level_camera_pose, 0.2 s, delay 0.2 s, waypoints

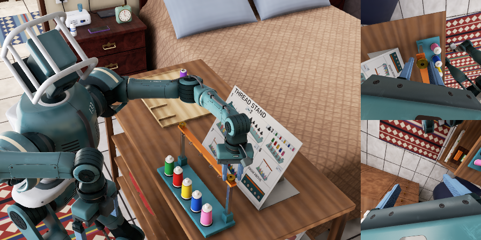R -201 852 695, 0 100 0, 48 0 88, 110. L 164 993 1020, -2 100 -1, -100 -2 -6, 37. Base. Camera 1220, 0 60 80, 100 0 0
R450713424500600500548500588110 L541748505498600499400498494037 B500500500

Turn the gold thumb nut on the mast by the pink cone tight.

L541748505498600499400498494000
